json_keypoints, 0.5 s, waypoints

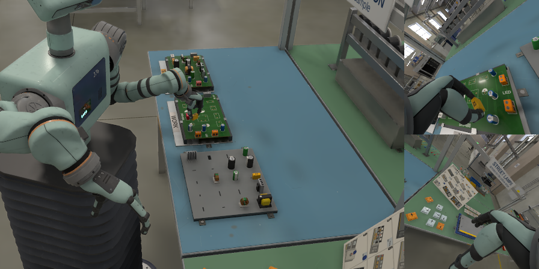R 365 -435 422, 0 0 -100, 100 0 0, 81, tips 13 -10 103, 18 89 104, 3 90 105. L 270 408 86, 0 -1 -100, -48 -88 1, 13, tips 12 -21 105, 13 -56 105, 5 -37 56. Base. Camera 635 -942 1040, -19 78 -60, 96 27 4
{"right": {"points": [364.6, -435.1, 542.0, 314.4, -435.0, 422.0, 415.0, -435.0, 422.1], "thumb": [12.6, -10.3, 103.3], "index": [17.8, 89.0, 104.3], "middle": [3.4, 89.6, 105.3]}, "left": {"points": [269.1, 409.3, 205.7, 261.8, 393.5, 85.8, 277.6, 422.5, 85.6], "thumb": [12.2, -20.8, 104.6], "index": [12.7, -56.1, 105.5], "middle": [5.3, -36.8, 55.7]}, "base": [0.0, 0.0, 0.000]}

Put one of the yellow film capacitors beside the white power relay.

{"right": {"points": [365.1, -434.8, 542.2, 314.6, -434.9, 422.2, 415.2, -434.9, 422.1]}, "left": {"points": [208.5, 512.0, 201.4, 210.8, 502.5, 81.4, 204.7, 521.5, 81.4], "thumb": [13.3, -28.4, 102.6], "index": [13.7, -48.6, 103.7], "middle": [5.2, -36.9, 55.6]}, "base": [0.1, -0.4, -0.001]}
